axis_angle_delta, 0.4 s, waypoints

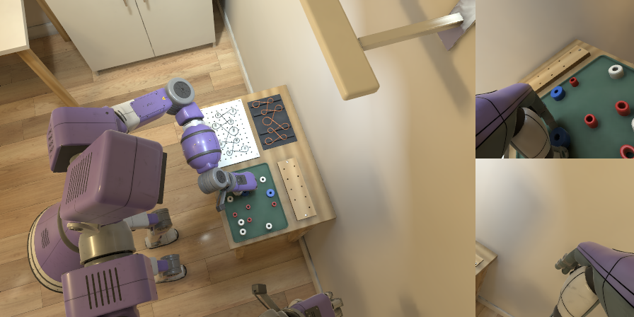R 473 -339 402, 0 0 -100, 100 0 0, 96, tips 15 -12 123, 21 106 124, 4 106 125, -13 107 122. L 447 43 22, 0 0 -100, -100 -1 0, 15, tips 15 -24 124, 15 -65 126, 7 -43 74, -10 -41 66. Base. Camera 333 -258 1298, 9 32 -94, 96 -27 0

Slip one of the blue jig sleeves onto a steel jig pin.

left position: 0.2 1.8 4.3; gripper: 0.1; thumb: 0.1 -1.3 -0.3; index: 0.2 1.3 -0.3; middle: 0.0 0.0 -0.5; ring: 0.0 0.0 -0.5
